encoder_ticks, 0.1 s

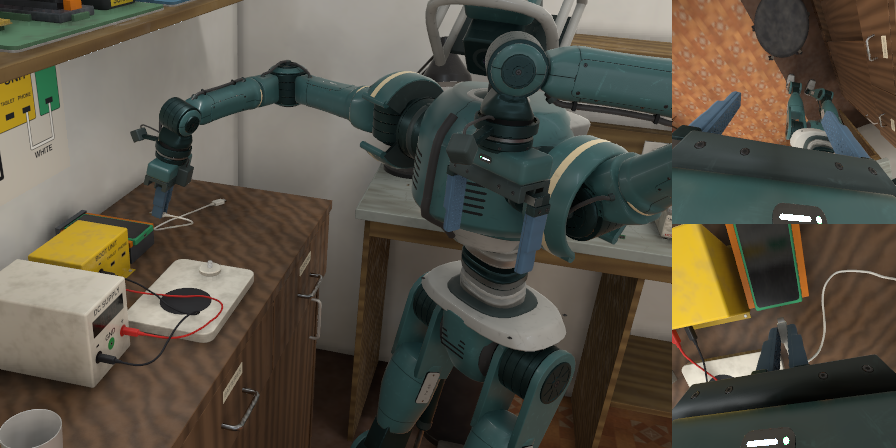R joints 88 81 -91 102 75 -82 68, 440 -483 108, 17 -18 -97, -72 -69 0, 11. L joints -4 128 34 117 -44 94 -138, 312 276 350, 0 0 -100, 0 -100 0, 110. Torso joints 477. Base. Camera 887 787 713, -52 -74 -43, -83 55 6
3050,2972,1011,3209,2906,1118,2825,11,2000,3504,2440,3381,1551,3112,480,110,477,0,0,2048

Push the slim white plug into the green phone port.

3049,2968,1015,3208,2908,1116,2845,0,2001,3504,2440,3382,1551,3112,480,110,477,0,0,2048
